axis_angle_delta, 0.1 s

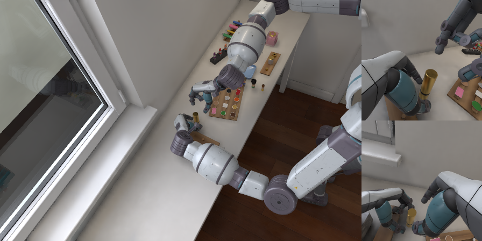R 707 200 140, 9 32 -94, 97 -26 0, 34, tips 21 21 153, 21 95 155, 8 54 93. L 727 238 32, -26 -61 -75, -92 38 1, 28, tips 21 -24 153, 22 -91 155, 8 -54 93. Base. Camera 308 856 1275, 33 -41 -85, -89 -43 -14

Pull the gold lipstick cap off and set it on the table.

right position: 0.0 0.0 0.0; gripper: 3.4; thumb: 0.0 0.0 0.0; index: 0.0 0.0 0.0; middle: 0.0 0.1 0.0
left position: -0.4 -0.8 -1.0; rotation: 0.44 -0.83 0.34 0.2; gripper: 2.7; thumb: 0.0 0.0 -0.1; index: 0.0 0.1 0.0; middle: 0.0 0.1 0.0
base: 0.0 0.0 0.0
